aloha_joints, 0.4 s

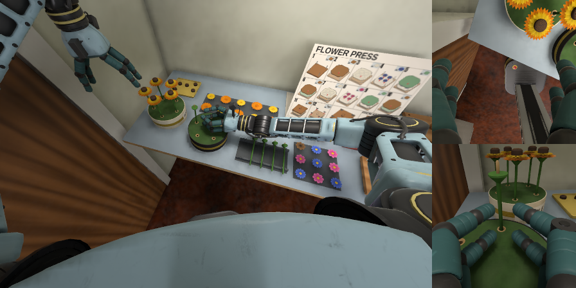R joints 64 52 -99 102 -138 -20 -67, 510 -27 104, 43 89 -11, 90 -44 -2, 18, tips 18 -17 131, 19 17 131, -19 17 131, -19 -17 131. L joints 92 39 -66 80 -93 115 -50, 530 232 280, 0 0 -100, 0 -100 0, 112, tips 19 66 131, 19 -66 131, -19 -66 131, -19 66 131. Torso joints 666. Base. Camera 121 -10 550, 50 -7 -86, -14 -99 0
[1.605, 0.683, -1.148, 1.391, -1.627, 2.011, -0.870, 1.00, 0.019, 0.066, 0.131, 0.019, -0.066, 0.131, -0.019, -0.066, 0.131, -0.019, 0.066, 0.131, 1.113, 0.910, -1.723, 1.778, -2.412, -0.342, -1.167, 0.17, 0.018, -0.017, 0.131, 0.019, 0.017, 0.131, -0.019, 0.017, 0.131, -0.019, -0.017, 0.131, 0.666, 0.000, 0.000, 0.000]

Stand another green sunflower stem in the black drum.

[1.605, 0.682, -1.149, 1.390, -1.628, 2.011, -0.870, 1.00, 0.019, 0.066, 0.131, 0.019, -0.066, 0.131, -0.019, -0.066, 0.131, -0.019, 0.066, 0.131, 0.973, 1.064, -1.425, 2.071, -2.356, 0.241, -1.124, 0.17, 0.018, -0.017, 0.131, 0.019, 0.018, 0.131, -0.019, 0.018, 0.131, -0.019, -0.017, 0.131, 0.666, 0.000, 0.000, 0.000]
